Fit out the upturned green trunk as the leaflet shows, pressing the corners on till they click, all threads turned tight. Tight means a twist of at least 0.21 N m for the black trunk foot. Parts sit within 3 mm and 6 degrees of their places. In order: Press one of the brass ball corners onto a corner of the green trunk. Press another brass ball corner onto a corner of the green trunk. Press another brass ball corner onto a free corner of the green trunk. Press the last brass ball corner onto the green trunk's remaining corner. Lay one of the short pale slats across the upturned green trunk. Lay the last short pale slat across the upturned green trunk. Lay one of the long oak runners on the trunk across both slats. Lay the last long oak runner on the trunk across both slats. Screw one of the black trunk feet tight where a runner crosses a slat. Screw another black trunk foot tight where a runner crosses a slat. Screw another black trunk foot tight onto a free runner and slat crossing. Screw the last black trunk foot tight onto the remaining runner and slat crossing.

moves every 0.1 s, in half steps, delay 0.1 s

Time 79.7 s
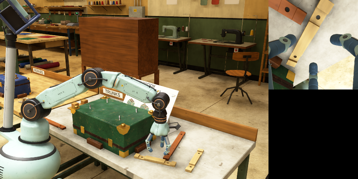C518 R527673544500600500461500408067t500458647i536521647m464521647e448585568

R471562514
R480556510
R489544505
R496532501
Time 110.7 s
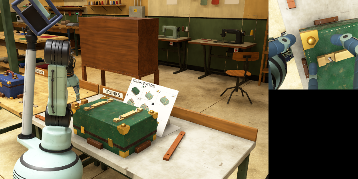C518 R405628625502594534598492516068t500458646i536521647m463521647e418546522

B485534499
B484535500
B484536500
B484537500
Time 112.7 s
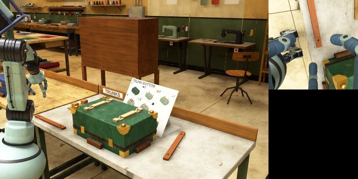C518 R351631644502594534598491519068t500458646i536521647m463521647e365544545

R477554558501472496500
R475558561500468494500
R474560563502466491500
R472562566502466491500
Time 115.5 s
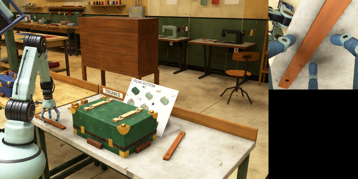C518 R353686669500600500564500577068t500458646i536521647m463521647e360551623

R500504500
R500502500
hold
Rt500505500i496498500m505498500
hold
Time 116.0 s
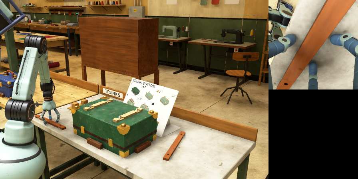C518 R353688669500600500564500577068t500458646i536521646m464521647e360552624

R500500500i496498500
Rt500505500i496498500m504498500
Ri496498500m504497500
Rt500504500i496498500m504497500
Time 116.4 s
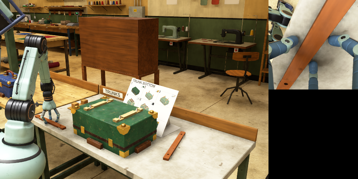C518 R353688669500600500564500577057t500464646i532519647m468519647e360552624

Rt500504500i496498500m504497500
Rt500504500i496498500m504498500
Rt500504500i496498500m505498500
Rt500504500i496498500m505498500
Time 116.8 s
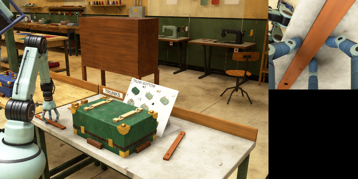C518 R353688669500600500564500577048t500469646i528516646m472516647e360552624

Rt500504500i496498500m504497500
Rt500499500i496497500m504497500
Ri500499500m505497500
Ri501500500m505497500
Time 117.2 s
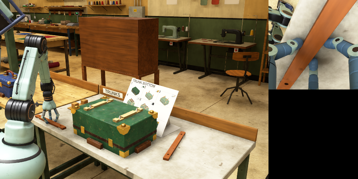C518 R353688669500600500564500577041t500470647i524514647m477514647e360552624

Rt500505499i497498499m502498499
Rt500509498i492495497m505496497
Rt500512496i488493495m508494495
Rt500510497i491494497m508493496
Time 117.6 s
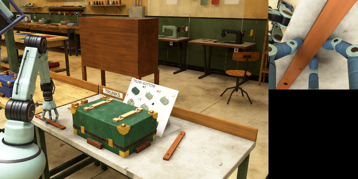C518 R353688669500600500564500577036t500471647i521513646m480513646e360552624

Rt500511497i495493498
R500494500t500510497i498493499m505492498
R500472500m504492498
R500444500
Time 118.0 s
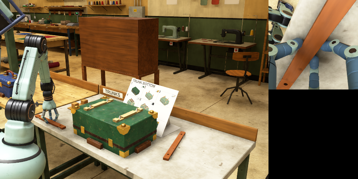C518 R353686669500600500564500577032t500471647i518512645m483512645e360551622

R504416499i494494497m506494497
R509400495
R518394489
R526396482498502501500
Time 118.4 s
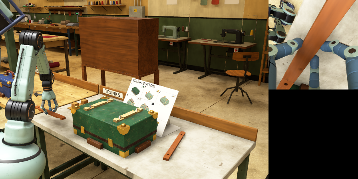C518 R355665668500600501564500577030t500471647i516513645m484513645e360543605

R537400477
R546408471
R554414464
R564420460499502498500i497494498m503493497
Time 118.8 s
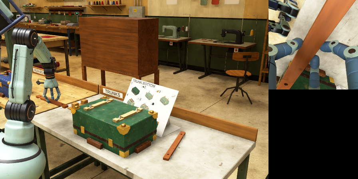C518 R365644661499600500564500577030t500471647i516513645m485513645e359539586

R569430456
R574438453
R579446449
R585454446
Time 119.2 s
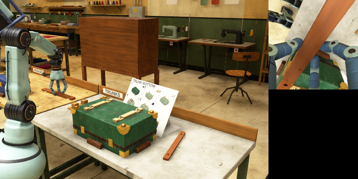C518 R381630650500600501565500576030t500471647i516512645m485512645e354537574

R588462443
R590470442
R592478442498502499500i497493498m502492498
R593484439
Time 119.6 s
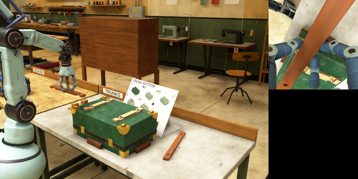C518 R397623639500600501565500576030t500471647i516512645m485512645e348537572

R593492439i496494497m504494497
R595498437499502498500
R593506439
R593512437
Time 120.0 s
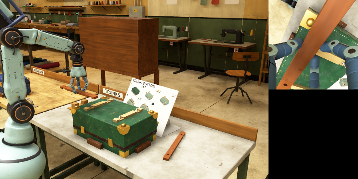C518 R417621626500600501566499575029t500471647i516512644m485512644e346537579

R593518439
R593526439
R589536440
R584542442498502499500
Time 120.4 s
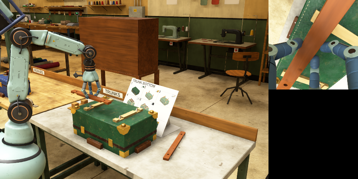C518 R437625613500600501566499575029t500471647i515512644m485512644e356539587

R574544451
R558540461
R535526476
hold
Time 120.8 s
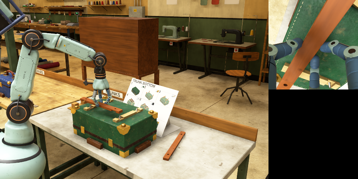C518 R451633604500600500566500575029t500471647i515512644m485512644e370541591

hold
hold
R512512507497500503500
R522522513496500507500
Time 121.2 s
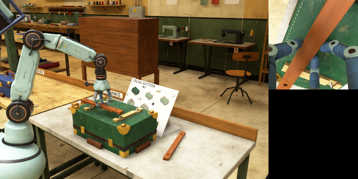C518 R452635604499600499566501575029t500471647i515512644m485512644e374542591

R520528511496498507500
R510528508
R503520503
R500510500
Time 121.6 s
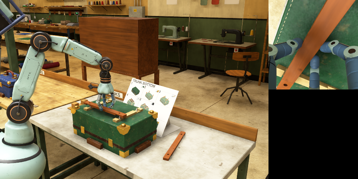C518 R455640606496600497566505575029t500471647i515512644m485512644e380545593

R501506498
R503504497
R501504498
R500504500
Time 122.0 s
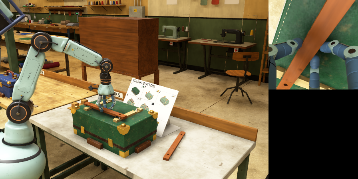C518 R456641605496600497566505575029t500471647i515512644m485512644e380545593

R499502502
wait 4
R498500501
hold
hold
R498504501
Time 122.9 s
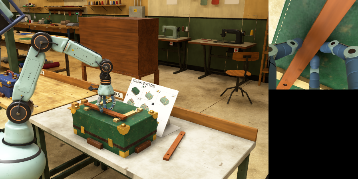C518 R456642605496600497566505575029t500471647i515512644m485512644e380545593

R500510500
R499510502
hold
R496502501
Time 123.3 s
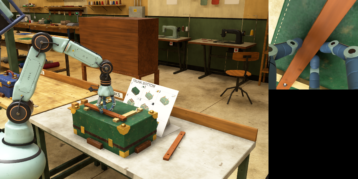C518 R456643605496600497566505575029t500471647i515512644m485512644e381545593

hold
R498502499501502502500
R499504498
R500508500500500500500
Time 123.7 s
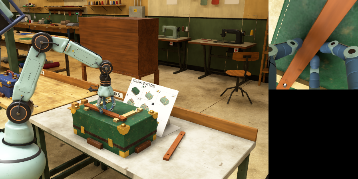C518 R455644605496600497566505575029t500471647i514512644m485512644e381545593

R501510502
R499506502
hold
hold
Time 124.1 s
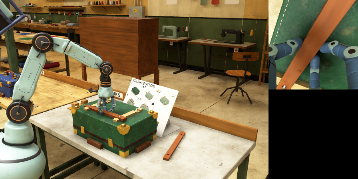C518 R455645605496600497566505575028t500471647i514512644m486512643e382546593

R501502502
R502502501
R501502504
hold
R497500503
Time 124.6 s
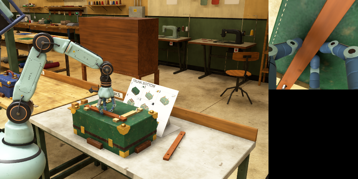C518 R456645606496600497566505575028t500471647i514512644m486512644e382546593

R496500501
R496498499
R496498499
R497500497
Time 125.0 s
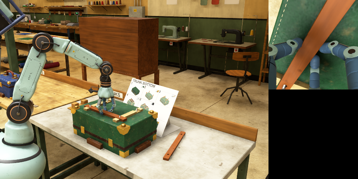C518 R455645605496600497566505575028t500471647i514512644m486512644e382546593

hold
R499500498
R502498499
R502500501
R501500502
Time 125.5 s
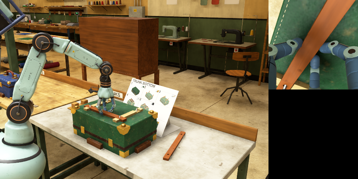C518 R455645605496600497566505575028t500471647i514512644m486512644e382546593

R499500502
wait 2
Rt500505498i499497499m501497499
Rt500501500i499500500m501500500
Rt500498500i502501500m498501500
Rt500496500i504502500m496502500
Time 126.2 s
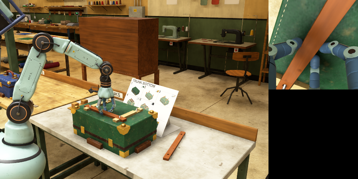C518 R455646605496600497566505575029t500470647i514513644m486513644e382546593

Rt500490499i514506501m486506501
Rt500486499i520508502m481508502
Rt500492499i517506502m484506502
Rt500497500m490503502
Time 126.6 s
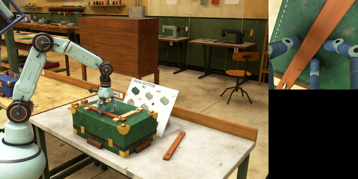C518 R455645605496600497566505575051t500460647i525518645m475518645e382546593

Rt500501500i505501501m493502501
R500484500m494502501
R500462500500498500500m494502501
R504452493501490496500m498501500
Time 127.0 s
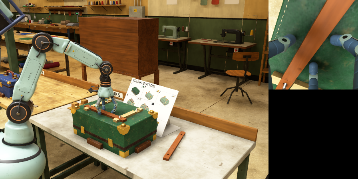C518 R455643605496600497566505575068t500458646i536521646m464521646e380545593

R508454485501478489500m501500500
R513464478500472485500
R515474471500470484500
R518480466500470484500
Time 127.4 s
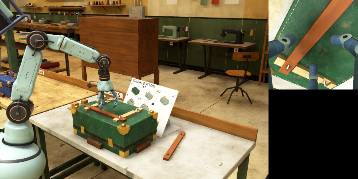C518 R458634602505600498552499585068t500458646i536521646m463522647e374542591

R518478466498470484500
R518478468495470483500
R518476468495470483500
R516476469495470483500
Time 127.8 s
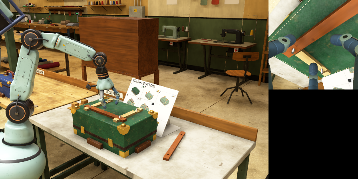C518 R461630595516599499533496594068t500458646i536521646m464521647e370541589

R516476469495470483500
R515474471493472483500
R515472471491472484500
R515472473491472484500
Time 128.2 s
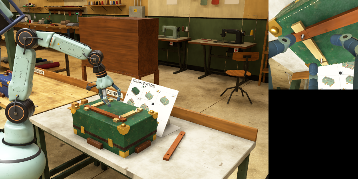C518 R465624588529596500511497599068t500458646i536521646m464521647e364540589

R515470473491472484500
R513470473489472482500
R513470473487472483500
R514468475489476484500
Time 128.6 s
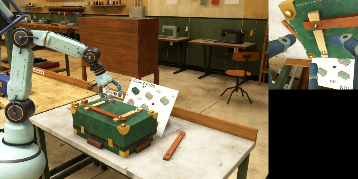C518 R469616582543590501486506599068t500458646i536521646m464521647e359539589

R513472478490480486500
R508482485493488489500
R501492496497496497500
R500498500
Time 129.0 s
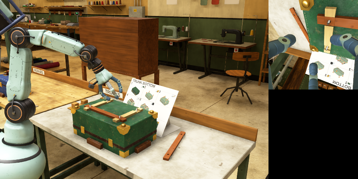C518 R472611578550587501474513596068t500458646i536521646m464521647e357539589

hold
hold
hold
B502499500
B511494500
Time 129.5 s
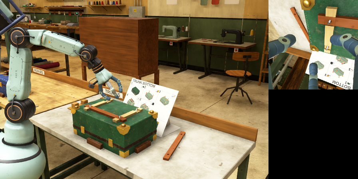C518 R472611578550587501474513596068t500458646i536521646m464521647e357539589

B525487500
B537479499
B544475499
B546474499
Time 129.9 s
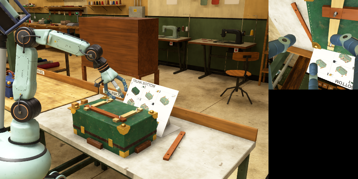C518 R482611581550586501475514596068t500458646i536521646m464521647e367539592

B541477499
B531483499
B518491500
hold
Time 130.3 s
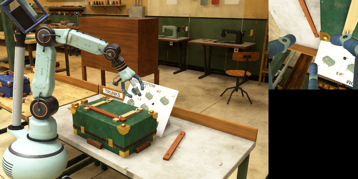C518 R503612589550587501475513596068t500458646i536521646m464521647e389539600

hold
hold
hold
hold
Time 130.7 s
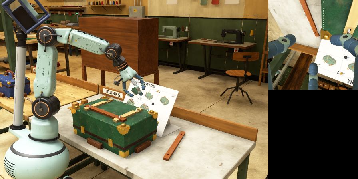C518 R502611589550587501475513596068t500458646i536521646m464521647e388539600

hold
hold
R514520492497494505500
R531542483492486510500
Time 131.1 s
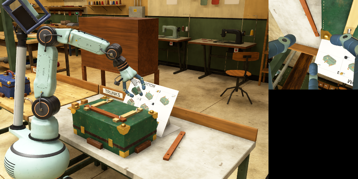C518 R504613588549587501473514595068t500458646i536521646m464521647e390539600

R544558478489480513500
R549566474486476516500
R551570474484472517500
R553572473486470516500
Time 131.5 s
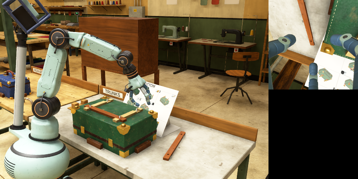C518 R514627583538593500454519587068t500458646i536521646m464521647e409543597

R552572471488470518500
R550570472488472518500
R551568474491472519500
R551568474493470521500
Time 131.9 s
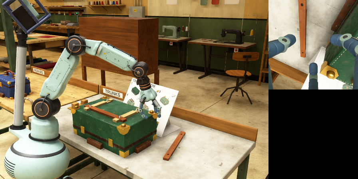C518 R525642576523597498433517572068t500458646i536521646m464521647e430553592

R550568472495470518500
R550568472497470519500
R551568474499472519500
R549568474498472517500
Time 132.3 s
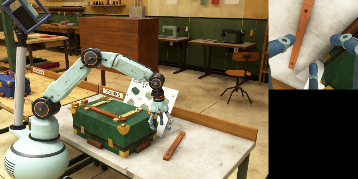C518 R535655571510600499418508557068t500458646i536521646m464521647e445565588

R541558476500476515500
R533544483501484510500
R518524491501492504500
R505508496
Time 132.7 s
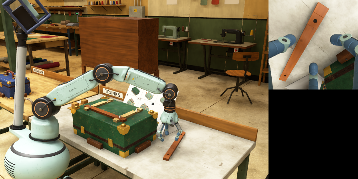C518 R543667567499600500410499543068t500458646i536521646m464521647e459584582

hold
hold
hold
hold
hold
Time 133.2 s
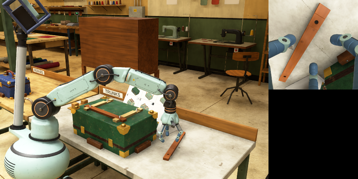C518 R543667567500600500410500543068t500458646i536521646m464521647e460585581

R502500499
hold
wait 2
R507510517
R516522535
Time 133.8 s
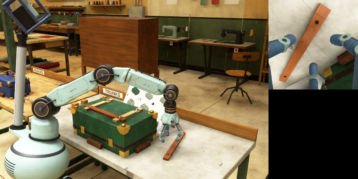C518 R543667566500600500410500543068t500458646i536521646m464521647e460586581

R524534549
R526540557
R527542561
R529542560
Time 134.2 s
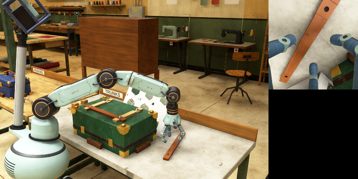C518 R549675578500600500410500543068t500458646i536521646m464521647e465596587

R525546551
R516546537
R510540520
R504532507
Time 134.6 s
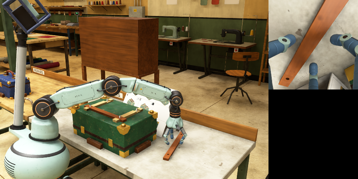C518 R553685588500600500410500543068t500458646i536521646m464521647e469606590

R500516500
hold
R500502500
hold
